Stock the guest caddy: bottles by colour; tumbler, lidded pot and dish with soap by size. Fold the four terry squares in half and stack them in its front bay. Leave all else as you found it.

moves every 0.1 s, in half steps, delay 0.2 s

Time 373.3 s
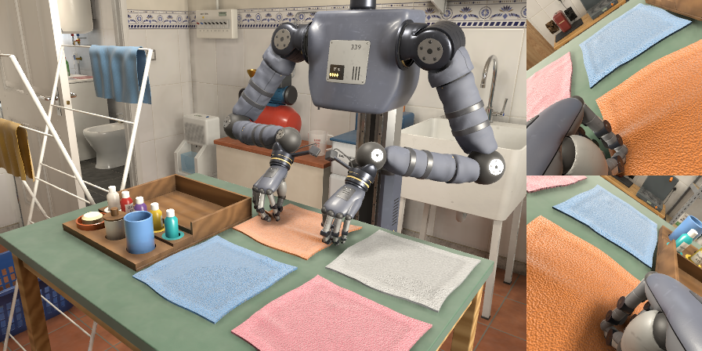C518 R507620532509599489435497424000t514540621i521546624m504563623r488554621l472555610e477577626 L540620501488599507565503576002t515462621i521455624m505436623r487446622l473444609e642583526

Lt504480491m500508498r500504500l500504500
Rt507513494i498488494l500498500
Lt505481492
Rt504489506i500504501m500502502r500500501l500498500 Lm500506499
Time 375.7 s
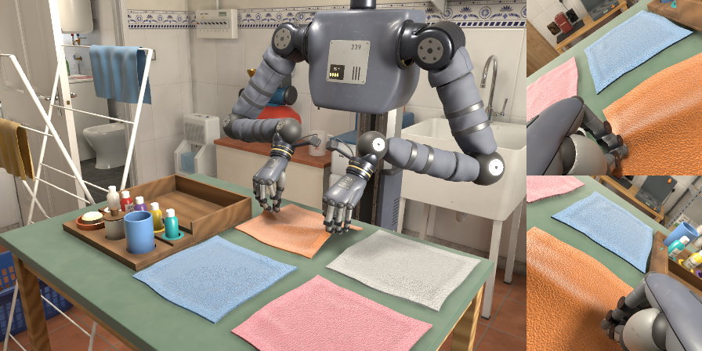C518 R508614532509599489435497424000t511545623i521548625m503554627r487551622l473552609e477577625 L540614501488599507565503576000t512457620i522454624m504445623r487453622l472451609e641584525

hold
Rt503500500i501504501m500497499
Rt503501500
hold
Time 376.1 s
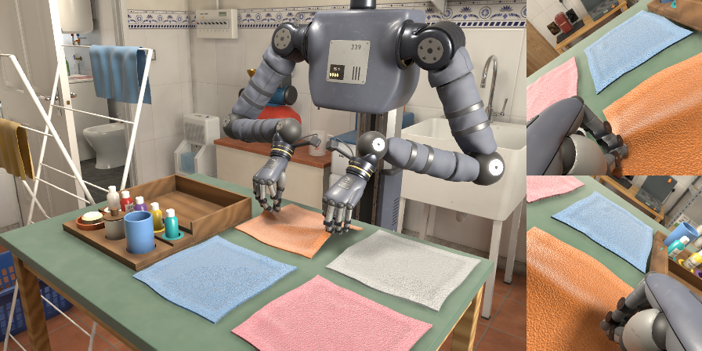C518 R508614532509599489435497424000t511544623i521546624m503553627r487551622l473552609e477577625 L540614501488599507565503576000t512457620i522454624m504445623r487453622l472451609e641584525

Ri501504501
Rt503500500
Ri501505502
Rt502500500
Ri501504501
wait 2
Rm501497499
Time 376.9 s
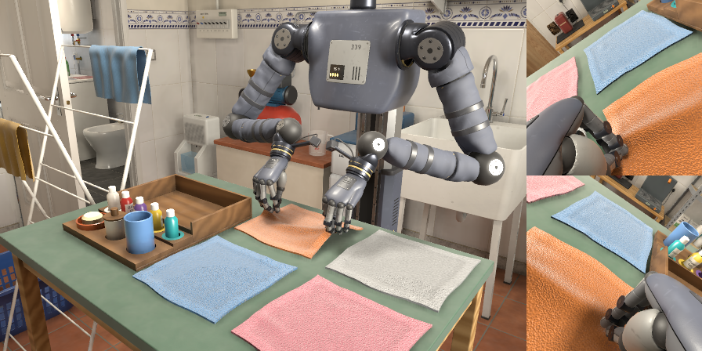C518 R508614532509599489435497424000t511544623i522549625m503553626r487551622l473552609e477577625 L540614501488599507565503576000t512457620i522454624m504445623r487453622l472451609e641584525

hold
Ri501503501
Rm500497498
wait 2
Rt501502499
hold
Rt501503499i500501500
hold
Rt501498501i501506502m500502500r500504501l498504501 Lt505487495i498509496m501500500r499496501l498496501
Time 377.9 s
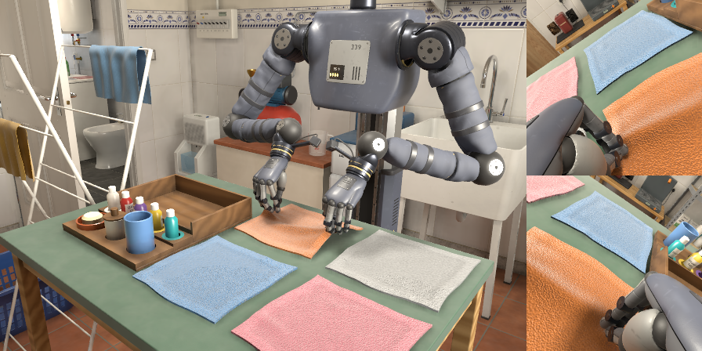C518 R508614532509599489435497424000t511543623i522548625m504552626r487551622l473552609e477577625 L540614501488599507565503576000t512457620i522454624m504445623r487453622l472451609e641584525

Rt501479504i503524505m500517503r499518503l496519503 Lt503510504i500488503m500483504r498479504l495480504
Rt500459502i503544503m499536502r499537502l498537499 L500502500t502535506i500457504m500465504r497462503l497459500
Rt501455499i500544499m500537499r500539499l501539495 Lt501545503i503449501m500462501r499460500l500461497
Ri499530497m501525498r501527498 Lt501538500i499461499m500475499r501469496l503475495
Rt502486498i497515497m501515497r501513498l503511496 Lm500487498r503484497l504487495
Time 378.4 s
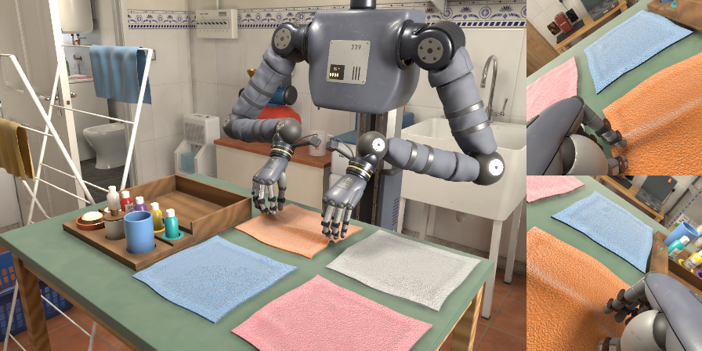C518 R508614532509599489435497424046t512516627i525577630m503576629r486576625l469579611e477577625 L540614501488599507565503576034t514476626i522433629m504421628r485426626l467422612e641584525

Ri498508497r501507498l501504498 Li498487496r502491498l503492496
Rm500505499
R500502500l500502499 Ll500496498
Rr500501500l501500500 L499502502
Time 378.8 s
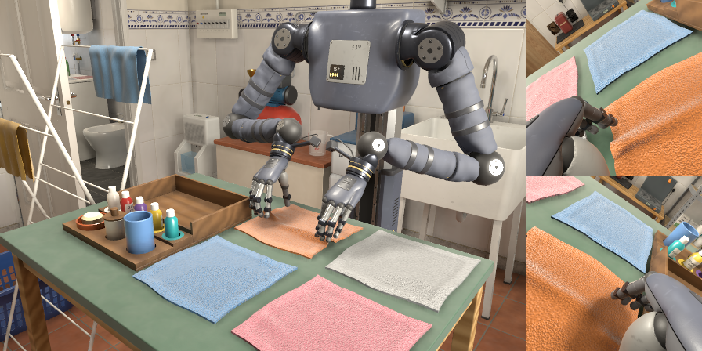C518 R508614532509599489435497424087t514495624i522596627m504597625r487597622l472597606e477577625 L540614501488599507565503576085t515504624i521406627m504402625r487402622l473405607e641584525

R500504500t501501500i499504498l500501500
R500504500 L499504502
R500504500i500504498 L498504501
Ri500504498 L498504501
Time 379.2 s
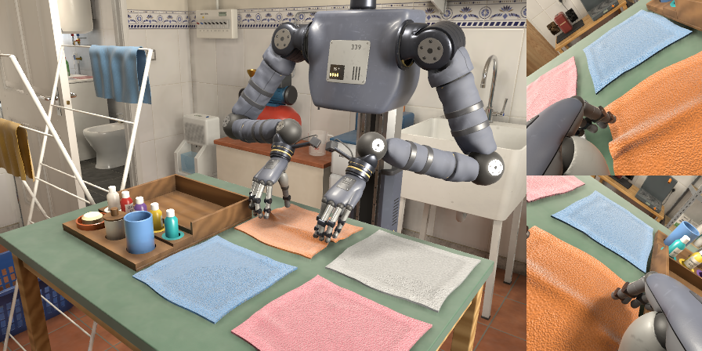C518 R508615532509599489435497424087t514495624i521596627m504598625r488599622l472599605e477577625 L540614502488599507565503576088t515505624i521403627m504402625r487401622l473404606e641584526

R500504500i500504498 L499504502
Ri500504498 L499504502
R501504502i500504498 L499504502
L498504501
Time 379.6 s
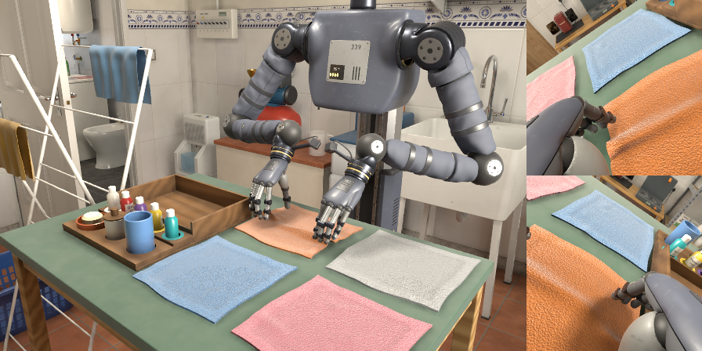C518 R508615532509599489435497424086t515496624i521595627m504598625r488599622l472599605e477577625 L540615502488599507565503576088t515505624i521403627m504402625r487401622l473404606e641584526

R500504500 L498504501
L499502502
R502504499i501504498 L499502502
Ri501504498
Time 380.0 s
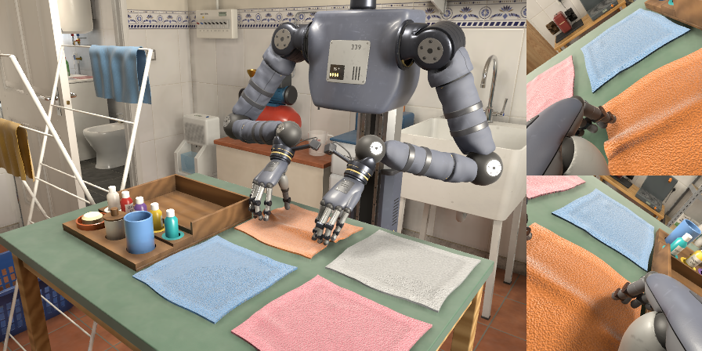C518 R508616532509599489435497424086t515496624i520595627m504598625r488599622l472599605e477577626 L539616502488599507565503576088t515505624i521403627m504402625r487401622l473404606e641584526

Ri500504498 L500502500
Ri500504498
Ri500504498
Ri500504498
Ri500504498
Ri500504498
R500504500i501505498 L500504500
R500508500 L500508500
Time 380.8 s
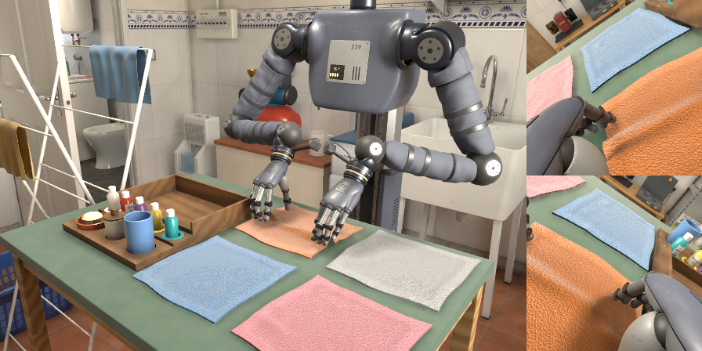C518 R508617532509599489435497424086t515496624i521595627m504598625r488599622l472599605e477577626 L539617503488599507565503576088t515505624i521403627m504402625r487401622l473404606e640584527

R501510502 L501510502
R501512502i500504498 L499512502
R501514502i500504498 L498514501
R500512500i500504498 L500512500
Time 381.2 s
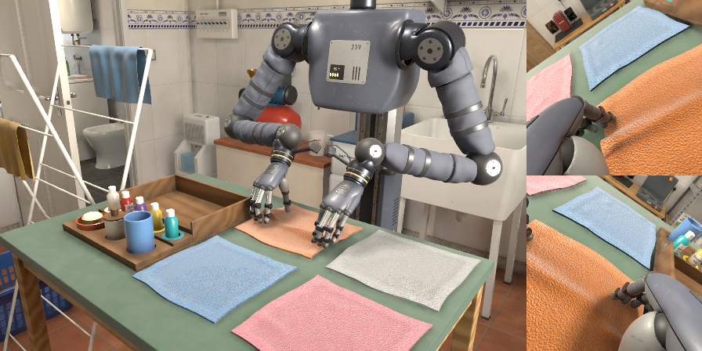C518 R508618532509599489435497424086t515496624i521595627m504598625r488599622l472599605e478577626 L539619503488599507565503576088t515505624i521403627m504402625r487401622l473404606e641584527

R500508500i500506498 L500508500i500496499
R500508500i500504498 Li500498499
Ri500504498
Li500501499
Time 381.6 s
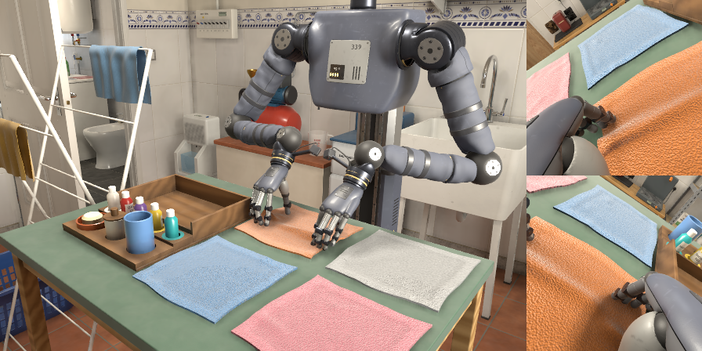C518 R508620532509599489435497424086t515495624i521596627m504598625r488599622l472599605e478578627 L539620503488599507565503576088t515505624i521401626m504402625r487401622l473404606e641584528

Ri500504498 Lt500494501i500499500m500502500r500505500l500501501
Ri500504498 Lt500491501i500501501m500503500
Rt500506500i500509497m500495500r500495500l500496502 Lt500482502i500506502m500505501
Lt501468500i500514502m500509500
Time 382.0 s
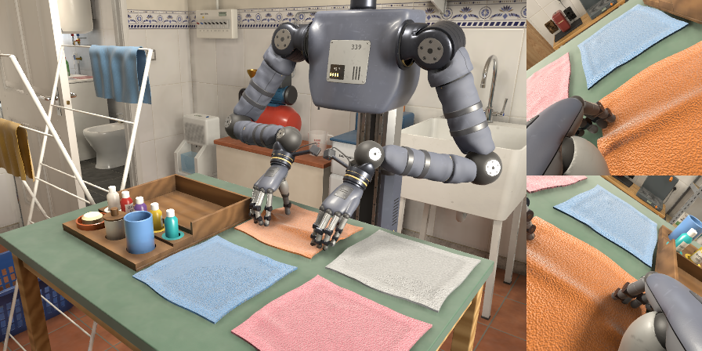C518 R508620532509599489435497424086t515495624i521595627m504598625r488599622l472599605e478578627 L539620503488599507565503576089t515505624i521400626m504402625r487403622l473404607e641584527

Rt500507500r500495500l500496502 Lt502456497i500519502m500512500
R500506500t500508501m500494501r500495500l500496502 L499508496i500515501m500511500
Rt500503501r500495500l500496502 Lt502466493i500513499m500511499r500505500l500504502
Rm500499501r500495500l500496502 Lt502472489i500519495m500518498r500513500l500511502
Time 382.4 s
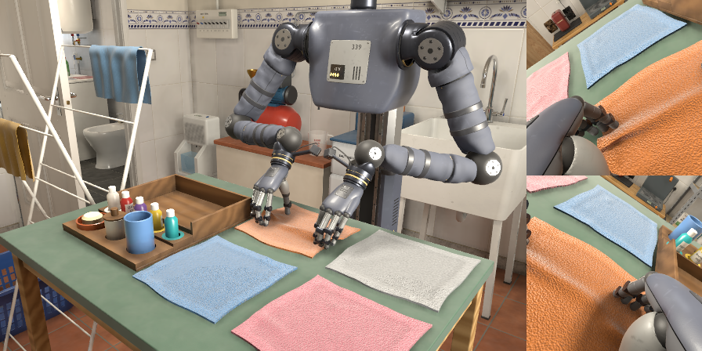C518 R508620533509599489435497424086t515497624i521600626m504597625r488594622l472595607e478578627 L539620503488599508565502576055t516483626i521415628m504410625r487406622l473405607e641584528

Rt501514501i500499500m500497500r500504500l500503499 Li500519494m500518497r500517500l500516502
Rt501529500i500492502m500494500 Lt501482492i499524493m500523497r500517500l500516501
Rt502543496i500484503m500490500 Lt500487494i499517495r500515500l500514500
Rt502541494i500485502m500488500r500501500 Lm500514498r500511500l500510500
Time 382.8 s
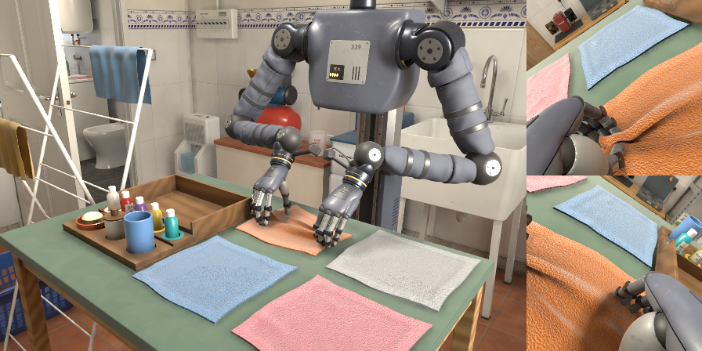C518 R508620532509599489435497424082t515499624i521597627m504596625r488592622l472593608e478578627 L539620503487599507565503576012t518454617i521430625m504424624r487420622l473419609e641584528

Rt502534491i500484499m500486499r500495500l501496502 Lt500486494i500517496m500511498r500508500l500508500
Rt502520492i500482496m500483498r500488500l501490502 Lt500485493i500517495m500511497l500505500
Rt501512495i500482495m500483498r500486500l500487502 Lt500484492i500517495m500511497r500504500l500504500
Rt501510496i500481494m500482498r500487500l500488501 Lt500483491i500518495m501512497r500503500l500503500
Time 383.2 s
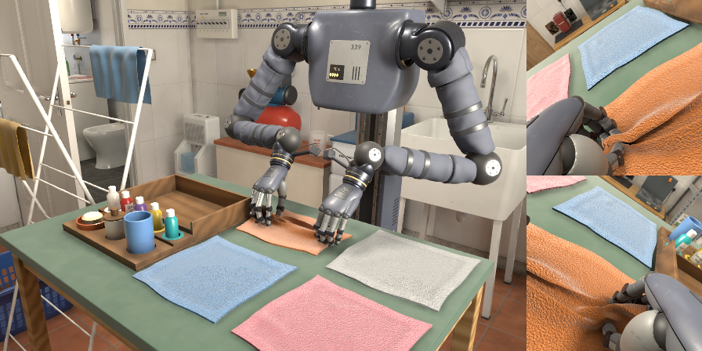C518 R507620532508599488435496424025t517544618i521583628m504585625r488592622l472593608e478578627 L538620502487599507565503576007t519454619i521432625m504433624r487434622l472432609e641584528

Rt501510497i500485496m500483498r500484500l500486500 Lt500482491l500503500
Rt500509497m500486498r500486500l500489500 Lr500502500
Rt500510496i500489497m500489498r500489500l500491500 Lt500481490i499519494m500512496r500502500l500502500
Rt500511495i499487497m500489498r500492500l500494500 Lt500481490i499519494m500512497r500503500l500502500
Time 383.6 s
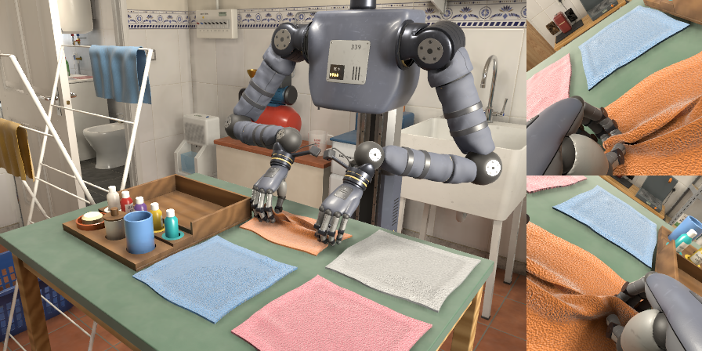C518 R507620532508599488435496424001t519552616i521567624m504569624r488576622l473575609e478578627 L539620502487599506565504576005t519454619i521433625m504434625r487437622l472436609e641584528

Rt500512494i499487496m500489497r500493500
Ri499486496l500497500 Lm500513496
Rt501513493i500485495m500489496r500494499l500497500 Lt500480489i499519493r500501500l500502500
Rr500493498 Li499520493
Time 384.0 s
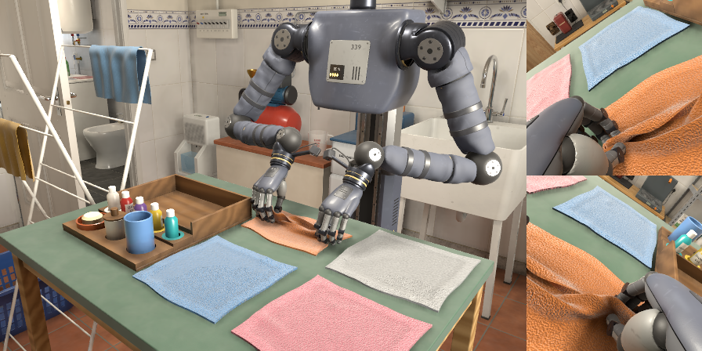C518 R508620532508599488435496424000t518553616i520567625m504566625r488569623l472567609e478578627 L538620502487599506565504576003t520453619i521434625m504436625r487440622l472438609e641584528

Rm501488496r500493498 Lm501513496r500501500
Rt501513493i500484495r500494498 Lt500479489
hold
Rr500496499 Lr500501500
Lt500479488m501514495l500501500
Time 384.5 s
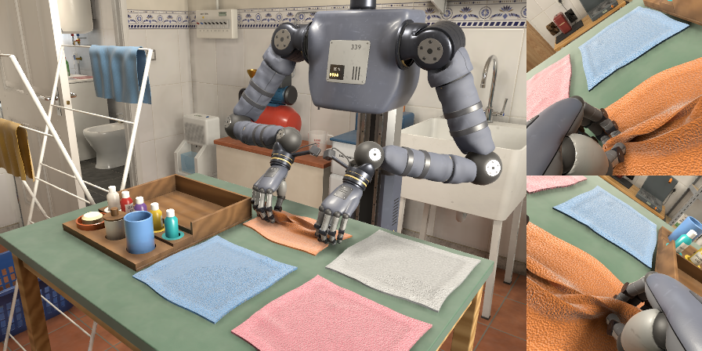C518 R507620532508599488435496424000t519553616i521568625m504565625r488563621l472565609e478578627 L538620502487599506565504576003t520453620i521434625m504436625r487441622l472440609e641584528

Li499521492
hold
Rr500498500 Lt499484492i499517495m500510497r500497500l500497501
Lt497509503i500498500m500493500r500487502l499486502
Rr501497499 Lt495540506i500477501m500479501r500467501l499469499
Rl500499500 Lt496547505i500469500m501472501r500464499l499470497
Rt500514493 Lt497548499i500468498m501472501l501481496
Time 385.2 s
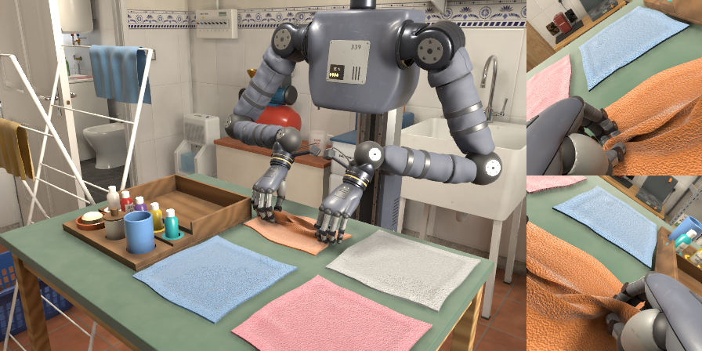C518 R507620532508599488435496424000t519553616i521568625m504566625r487561621l472565609e478578627 L539620502487599506565504576004t520454620i521434626m503435625r487438623l472436611e641584528

Lt498543495m501472498l502489496
Lt498539492i500496499m500479496
Rm500488496 Lt498531492i500502501m500485497
Lt498518493i500504501m499493498
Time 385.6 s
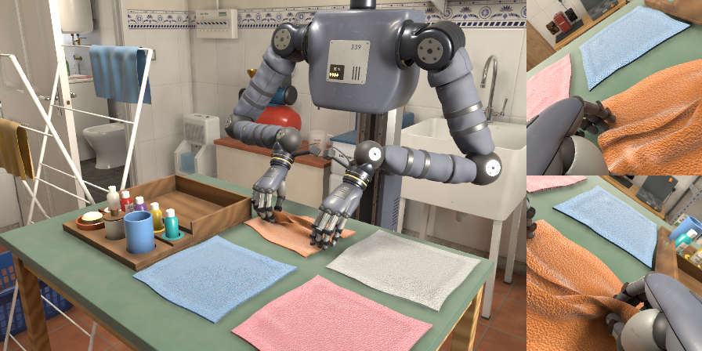C518 R508620532508599488435497424000t519553617i521568625m504565625r488560620l472564609e478578627 L538620502487599507565503576077t516495625i521400625m505405626r487403622l472406607e641584527

Lt499490503i500505501m499503501r500504500l500503501
Ri499482494 Lt500472507i500509501m499509502
Lt501459508i500515502m500513503
Rt501514492 Lt502452502i499520501m500516502
